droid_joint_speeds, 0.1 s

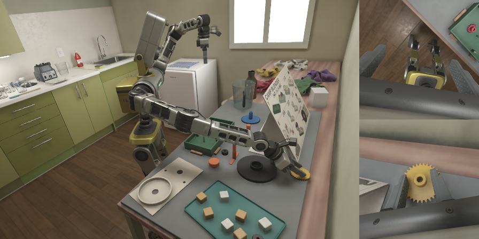R joints 83 39 -107 35 -74 23 -1, 725 -449 979, 76 -6 -64, -8 -100 0, 38. L joints 151 30 -118 90 -40 99 -129, 376 145 1311, 0 0 -100, 0 -100 0, 110. Torso joints 477. Base. Camera 383 -1108 1589, -15 87 -47, 99 10 -12

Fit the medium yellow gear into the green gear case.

[0.02, -0.01, -0.02, 0.01, -0.02, 0.00, 0.04, 1.00, 0.00, 0.00, 0.00, 0.00, 0.00, 0.00, 0.00, 0.00, 0.000, 0.000, 0.000, 0.00]
